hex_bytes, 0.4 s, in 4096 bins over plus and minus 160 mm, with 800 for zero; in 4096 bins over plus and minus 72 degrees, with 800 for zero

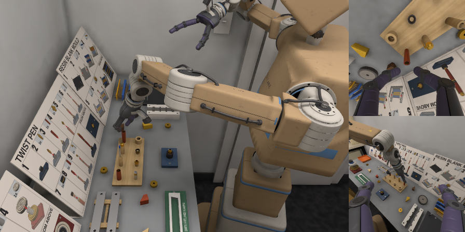R 69 403 961, -71 45 -55, -63 -4 78, 126, tips 0 -74 146, 0 74 147. L -139 690 790, -29 94 20, -57 0 -82, 25, tips 0 21 145, 0 -20 146. Base. Camera 784, 5 62 78, 100 -7 0

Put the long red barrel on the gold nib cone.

80080080080080080000080080080080080080080B807824800800800CDA800800800800800800800800800
